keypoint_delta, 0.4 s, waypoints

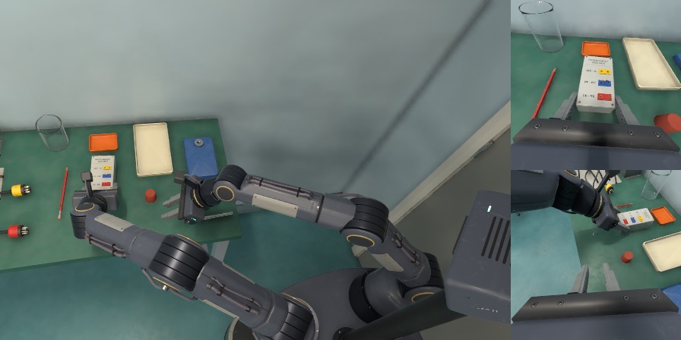R -70 945 448, -66 75 0, 0 0 100, 26. L -274 1051 555, -11 64 76, 99 0 14, 66. Camera 1085, 15 84 53, 99 -17 0

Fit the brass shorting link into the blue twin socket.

R500500500 L500501500525500504474501496
